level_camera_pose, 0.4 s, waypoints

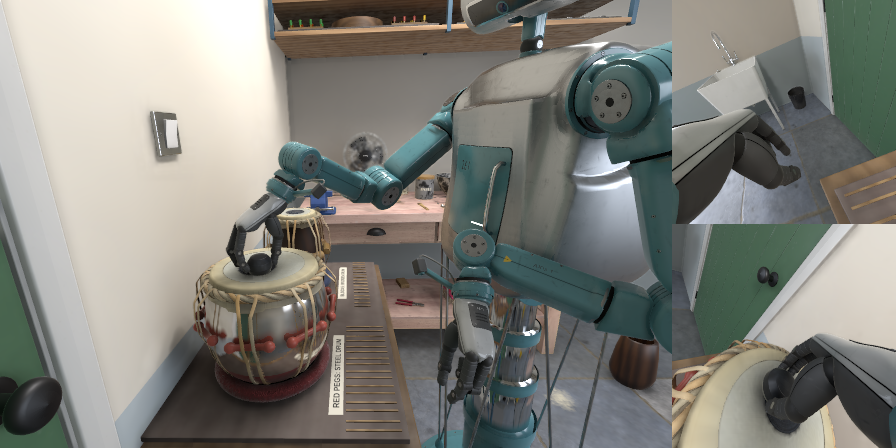R -161 246 605, -1 100 -1, -88 -1 -48, 41, tips 12 18 124, 21 74 125, 4 74 125. L 165 387 420, -34 94 -4, -11 0 99, 11, tips 15 -29 125, 15 -65 126, 6 -44 74. Base. Camera 526, -1 27 96, 100 3 0
R460562401499600499412499452041t500500500i500500500m500500500 L541597355466594496489500599011t500500500i500500500m500500500 B500500500

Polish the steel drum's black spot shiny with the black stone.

R454564411500600500412500453026t507541486i499474492m501486496 L541597355466594496489500599010
